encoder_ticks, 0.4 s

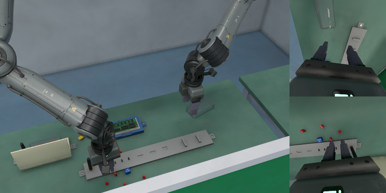R joints 55 19 -102 71 -56 -23 -46, 415 -112 63, -1 0 -100, 7 -100 0, 21. L joints 24 53 -68 108 -64 -42 37, 279 254 117, 0 -1 -100, 100 0 0, 62. Torso joints 652. Base. Camera 999 -158 969, -68 22 -70, 31 95 -1
2673,2268,890,2853,1406,1787,1522,21,2325,2655,1280,3282,1321,1565,2464,62,652,0,0,2048

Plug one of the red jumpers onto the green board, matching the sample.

2649,2252,920,2768,1426,1797,1580,21,2325,2655,1280,3282,1321,1565,2464,62,652,0,0,2048
